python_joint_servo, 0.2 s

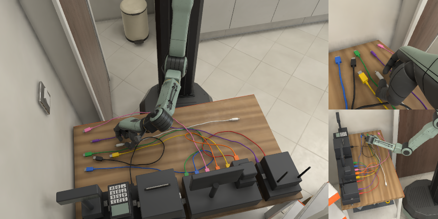R joints 16 28 80 -46 -105 119, 602 -322 25, 29 -33 -90, -76 -65 0, 7, tips 23 38 128, 24 75 131, 8 52 90, -13 48 80. Torso joints 634. Base. Camera 1149 -178 1108, -55 4 -84, 9 100 -2
arm.servo_j([0.277, 0.485, 1.392, -0.801, -1.830, 2.078])
arm.gripper.move(0.007)
arm.move_thumb(0.023, 0.038, 0.128)
arm.move_index(0.024, 0.075, 0.131)
arm.move_middle(0.008, 0.052, 0.090)
arm.move_ring(-0.013, 0.048, 0.080)
torso.move(0.634)
base.move(0.000, 0.000, 0.000)

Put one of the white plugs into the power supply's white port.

arm.servo_j([0.284, 0.516, 1.336, -0.802, -1.854, 2.137])
arm.move_thumb(0.022, 0.038, 0.128)
arm.move_ring(-0.014, 0.049, 0.080)
